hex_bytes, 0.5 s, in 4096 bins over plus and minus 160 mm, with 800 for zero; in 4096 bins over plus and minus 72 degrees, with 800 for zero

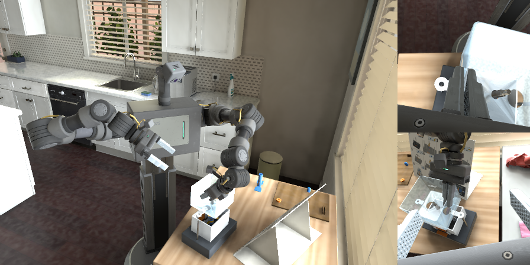R -93 527 899, 81 58 -11, -13 0 -99, 110. L 52 735 954, -55 73 41, 61 1 79, 3. Base. Camera 1016, 2 42 91, 100 -4 0

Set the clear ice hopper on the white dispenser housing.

80080080080080080000073D8048E0800800800FFF800800800
